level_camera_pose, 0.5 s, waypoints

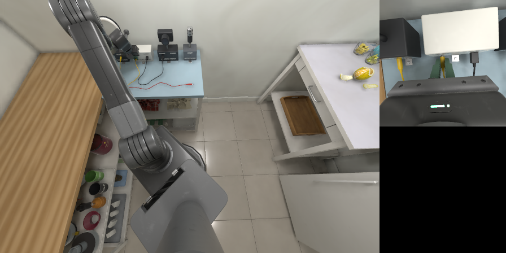R -396 665 817, -2 90 45, 100 0 3, 10. Base. Camera 720, 0 92 38, 100 0 0
R401666454498590545600500503010 B500500500

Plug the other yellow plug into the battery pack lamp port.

R401666457498589545600500503000
